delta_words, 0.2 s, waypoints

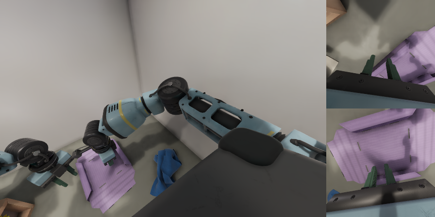R -255 527 233, -8 100 -3, -68 -3 74, 22. L -399 527 158, 11 99 -7, 33 3 94, 33. Base. Camera 584, 0 65 76, 100 0 0

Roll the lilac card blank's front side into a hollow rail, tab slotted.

R right 22 near 47 tipaway 1 tipright 1 open 11 L left 3 down 2 away 23 tipnear 3 ccw 14 tipright 3 close 8 B500500500
